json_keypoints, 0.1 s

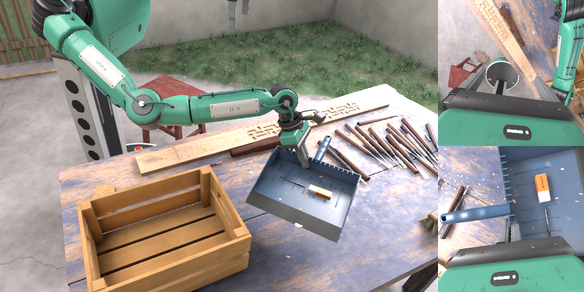R 865 -228 146, 49 -12 -87, -15 -99 5, 3. L 577 -47 471, 0 0 -100, 0 -100 0, 110. Camera 870 -968 798, -27 71 -65, 93 36 1
{"right": {"points": [806.2, -214.3, 249.9, 866.2, -217.1, 145.3, 862.9, -239.6, 146.5]}, "left": {"points": [577.3, -47.1, 591.5, 577.0, -111.9, 471.3, 576.8, 18.1, 471.6]}}

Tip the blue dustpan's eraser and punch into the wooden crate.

{"right": {"points": [805.0, -212.6, 251.0, 865.3, -218.0, 146.9, 862.4, -237.7, 148.1]}, "left": {"points": [576.7, -46.9, 591.6, 576.7, -111.7, 471.6, 576.4, 18.3, 471.7]}}
